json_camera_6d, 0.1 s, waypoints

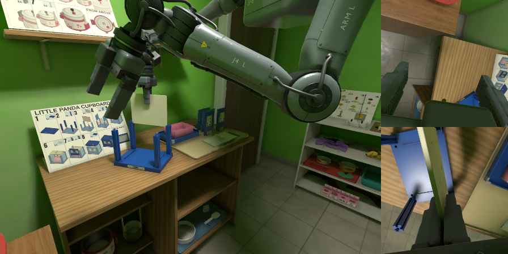R -213 -128 973, -2 94 33, 27 -31 91, 8. L -195 -59 434, -52 81 28, -62 -58 52, 94. Base. Camera 500, 2 -94 -33
{"right": {"position": [-0.213, -0.128, 0.973], "rotation": [-0.963, -0.109, 0.248, 0.270, -0.310, 0.912], "gripper": 0.008}, "left": {"position": [-0.195, -0.059, 0.434], "rotation": [-0.583, -0.092, -0.807, -0.624, -0.585, 0.518], "gripper": 0.094}, "base": [0.000, 0.000, 0.000]}

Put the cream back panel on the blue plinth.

{"right": {"position": [-0.213, -0.078, 0.991], "rotation": [-0.964, -0.111, 0.243, 0.266, -0.309, 0.913], "gripper": 0.000}, "left": {"position": [-0.195, -0.058, 0.434], "rotation": [-0.594, -0.088, -0.800, -0.621, -0.581, 0.526], "gripper": 0.094}, "base": [0.000, 0.000, 0.001]}
